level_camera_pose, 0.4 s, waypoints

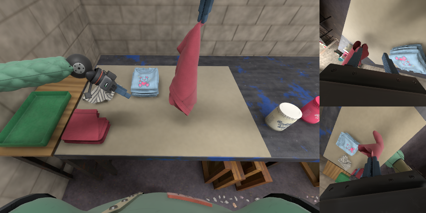R 135 173 488, 0 99 13, 78 8 -62, 3. L -155 468 444, 69 73 4, -44 38 81, 58. Base. Head 0 52. Camera 1522, 0 79 62, 100 0 0
R534543372500599513578508438003 L461617361569573504456538581058 B500500500 E500500

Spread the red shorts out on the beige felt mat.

R534543372500599512591505459005 L467616364579561506469531590058
